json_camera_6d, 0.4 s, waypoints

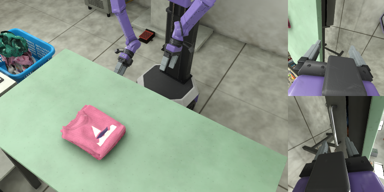R -156 -133 1607, -43 90 -9, -26 -22 -94, 58. L 123 -156 1413, -30 86 41, 53 -20 82, 94. Base. Camera 1835, 0 -65 -76
{"right": {"position": [-0.156, -0.133, 1.607], "rotation": [0.861, 0.383, -0.334, -0.264, -0.224, -0.938], "gripper": 0.058}, "left": {"position": [0.123, -0.156, 1.413], "rotation": [-0.795, -0.462, 0.393, 0.527, -0.205, 0.825], "gripper": 0.094}, "base": [0.000, 0.000, 0.000]}

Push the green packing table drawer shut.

{"right": {"position": [-0.167, -0.209, 1.607], "rotation": [0.854, 0.393, -0.342, -0.317, -0.127, -0.940], "gripper": 0.072}, "left": {"position": [0.124, -0.156, 1.413], "rotation": [-0.795, -0.462, 0.393, 0.527, -0.205, 0.825], "gripper": 0.094}, "base": [0.000, 0.000, 0.000]}
